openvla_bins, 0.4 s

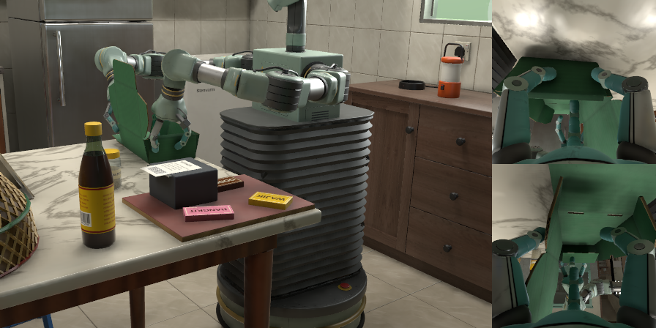R -350 -128 1808, 36 87 -33, 93 -36 9, 87, tips 0 -51 147, 44 25 147, -45 26 146. L -228 -60 1632, -22 81 54, -45 41 -79, 62, tips 0 38 147, 33 -19 147, -36 -20 147. Base. Camera 453, 2 -96 -27

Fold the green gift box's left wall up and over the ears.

128 128 128 128 128 128 158 128 127 128 128 128 128 128 128 128 128 128 128 128 128 128 105 128 128 128 128 128 128 129 129 128 128 128 128
